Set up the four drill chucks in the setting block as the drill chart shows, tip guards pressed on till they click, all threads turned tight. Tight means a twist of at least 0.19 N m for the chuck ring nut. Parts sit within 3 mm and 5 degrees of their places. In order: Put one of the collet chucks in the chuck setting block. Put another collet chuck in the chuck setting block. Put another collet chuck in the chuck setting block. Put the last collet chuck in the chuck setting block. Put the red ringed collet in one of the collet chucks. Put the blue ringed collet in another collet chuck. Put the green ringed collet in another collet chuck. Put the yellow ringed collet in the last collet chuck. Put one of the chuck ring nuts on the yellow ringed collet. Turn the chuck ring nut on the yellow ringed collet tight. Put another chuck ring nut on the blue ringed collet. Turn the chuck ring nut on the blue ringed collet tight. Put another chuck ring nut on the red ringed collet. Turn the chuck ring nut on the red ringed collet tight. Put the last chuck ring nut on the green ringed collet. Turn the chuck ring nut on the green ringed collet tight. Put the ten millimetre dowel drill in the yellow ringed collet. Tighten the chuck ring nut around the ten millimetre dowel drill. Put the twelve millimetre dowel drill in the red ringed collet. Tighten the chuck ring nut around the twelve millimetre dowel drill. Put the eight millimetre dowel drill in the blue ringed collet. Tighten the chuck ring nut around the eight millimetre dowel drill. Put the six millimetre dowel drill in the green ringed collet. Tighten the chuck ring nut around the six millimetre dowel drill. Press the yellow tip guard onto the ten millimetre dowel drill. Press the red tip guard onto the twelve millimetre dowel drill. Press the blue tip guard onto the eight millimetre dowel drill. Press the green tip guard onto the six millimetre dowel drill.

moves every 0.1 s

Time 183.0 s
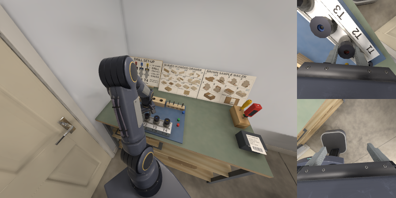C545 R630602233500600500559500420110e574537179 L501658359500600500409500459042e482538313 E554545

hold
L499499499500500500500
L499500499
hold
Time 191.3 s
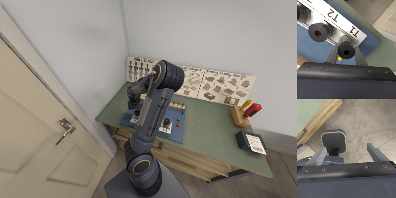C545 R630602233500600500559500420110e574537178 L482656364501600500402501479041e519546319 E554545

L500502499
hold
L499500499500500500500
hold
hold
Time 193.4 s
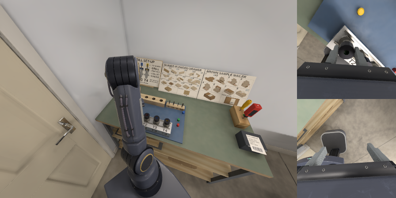C545 R630602233500600500559500420110e574537179 L482657365500600500597500526041e485538314 E554545

L500500499500558500500
L499500499500558500500
L499500499500557500500
L499500499500557500500
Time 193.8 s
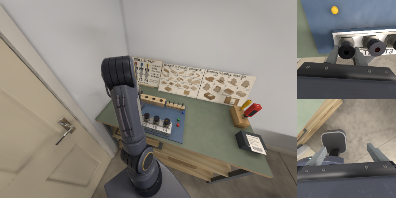C545 R630602233500600500559500420110e574537179 L482657365500600500584500446041e482539314 E554545

L499500498500556500500
L499500498500558500500
L499500498500558500500
L499500498500558500500
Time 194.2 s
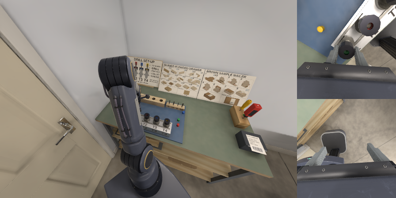C545 R630602233500600500559500420110e574537179 L482657364500600500518500402041e480539314 E554545

L499500498500557500500
L499500498500557500500
L499500498500557500500
L499501499500554500510
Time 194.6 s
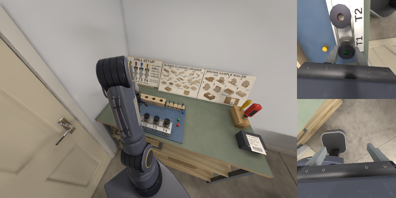C545 R630602233500600500559500420110e574537179 L482657364500600500440500420041e479539313 E554545

L499501499500534500500
L499501499500513500500
L499501499500502500500
hold
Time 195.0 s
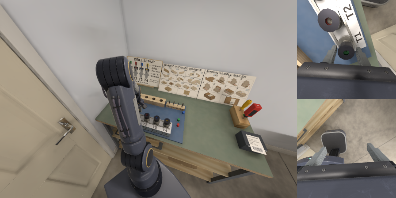C545 R630602233500600500559500420110e574537179 L482657364500600500425500434051e479539314 E554545

hold
L500499499500496500500
L500499499500478500500
L499499499500458500500
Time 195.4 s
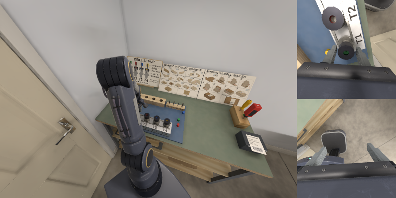C545 R630602233500600500559500420110e574537179 L482657364500600500433500426051e479539314 E554545

L499499500500447500500
L499499500500445500500
L500499499500445500500
L500499499500444500500
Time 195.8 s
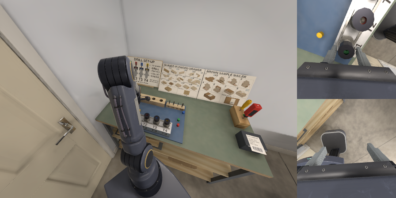C545 R630602233500600500559500420110e574537179 L482657364500600500514500401051e480539314 E554545

L500500499500446500500
L499500499500445500500
L499499499500446500500
L499499499500446500500
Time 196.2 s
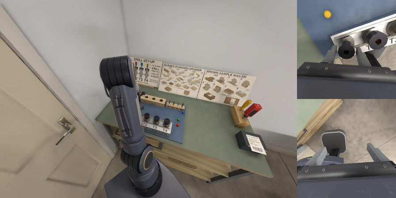C545 R630602233500600500559500420110e574537179 L482657364500600500580500440051e481539314 E554545

L500499499500446500500
L500499499500445500500
L499499499500445500500e509500500
L499499499500445500500
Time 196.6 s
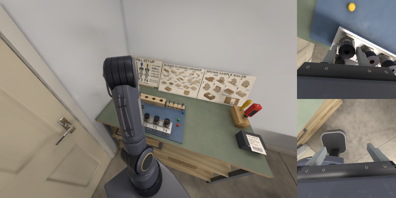C545 R630602233500600500559500420110e574536179 L482657364500600500599500515051e484538314 E554545

L500499500500445500500
L499500499500445500500
L499500499500445500500
L500499499500446500500
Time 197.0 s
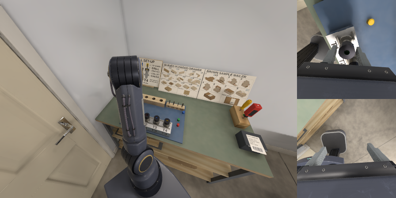C545 R630602233500600500559500420110e574537179 L482657364500600500559500580051e487538314 E554545

L500499499500445500500
L500499499500445500500
L499499499500446500500
L499499500501445500500
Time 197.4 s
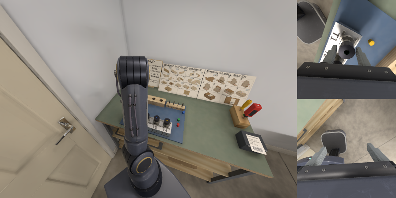C545 R630602233500600500559500420110e574537179 L482657364500600500493500600051e492538315 E554545

L499500499501446500500
L499500499500445500500
L499499499500445500500
L500499500500446500500
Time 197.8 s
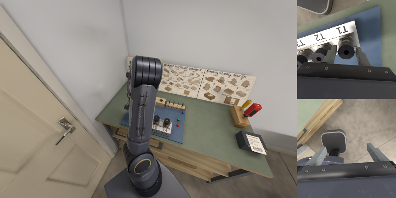C545 R630602233500600500559500420110e574537179 L482657364500600500418500558051e501540316 E554545

L500500499500447500500
L499500499500447500500
L499499499500456500500
L499499499500468500460
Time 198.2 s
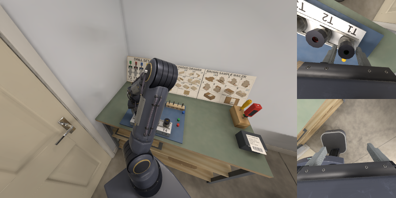C545 R630602233500600500559500420110e574537179 L482657364500600500400500493051e513543318 E554545

L499499499500481500460
L499500499500492500460
L500500499500498500500
hold
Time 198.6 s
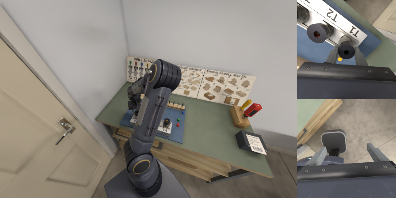C545 R630602233500600500559500420110e574537178 L482657364500600500402500481041e516545319 E554545

L499499499500500500460
hold
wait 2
L499499499500523500500
L499500499500546500500
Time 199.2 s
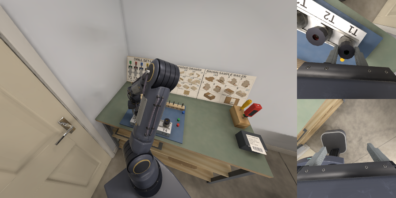C545 R630602233500600500559500420110e573537178 L482657364500600500400500502041e514544319 E554545

L499500499500557499500
L499500499500557499500
L499500499500557500500
L499500499500556499500
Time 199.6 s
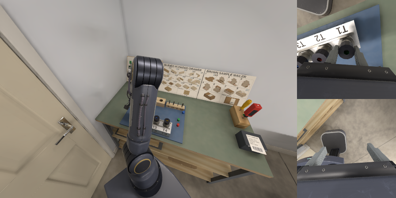C545 R630602233500600500559500420110e574537179 L482657365500600500434500575041e502540316 E554545

L499500499500558499500
L499500499500557500500
L500500499500557500500
L499500499500557500500
